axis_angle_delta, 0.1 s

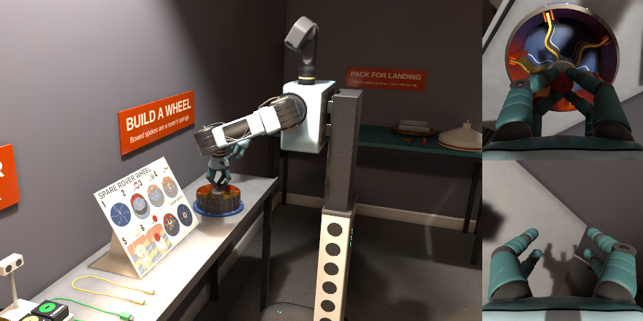R 466 -292 166, 66 -10 -74, 44 -75 49, 69, tips 19 -43 131, 19 43 131, -19 43 131, -19 -43 131. L 412 -8 97, 1 0 -100, 68 74 1, 8, tips 19 12 130, 19 -12 131, -19 -4 129, -19 8 129. Base. Camera -266 1591 762, 32 -90 -30, -94 -34 2

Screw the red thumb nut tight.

right position: 0.0 0.1 0.0; rotation: -0.99 -0.15 -0.05 0.1; gripper: 7.0; thumb: 0.0 0.0 0.0; index: 0.0 -0.1 0.0; middle: 0.0 0.0 0.0; ring: 0.0 0.0 0.0
left position: -0.2 0.1 0.0; rotation: 0.02 0.02 -1.00 34.5; gripper: 0.0; thumb: 0.0 -0.7 -0.3; index: 0.0 1.3 -0.6; middle: 0.0 0.9 -0.5; ring: 0.0 -1.0 -0.4
base: 0.0 0.0 0.0
